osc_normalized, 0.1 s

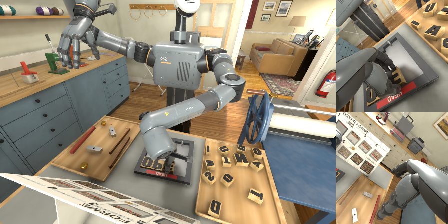R 507 -233 393, 0 0 -100, 100 0 0, 96, tips 17 -13 122, 29 106 123, 6 107 125, -18 107 121. L 573 104 38, 6 0 -100, 99 9 6, 45, tips 17 -16 123, 26 -77 124, 6 -77 125, -13 -42 57. Base. Camera 945 201 538, -80 -23 -55, -29 96 2

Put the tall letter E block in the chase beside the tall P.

[0.000, 0.000, 0.000, 0.000, 0.000, 0.000, -1.00, 0.000, 0.000, 0.000, 0.000, 0.000, 0.000, 0.000, 0.000, 0.000, 0.000, 0.000, 0.000, 0.000, -0.004, 0.002, 0.000, 0.000, 0.000, 0.37, 0.000, 0.000, 0.000, 0.000, 0.000, 0.000, 0.000, 0.000, 0.000, 0.000, 0.000, 0.000, 0.000, 0.000, 0.000]
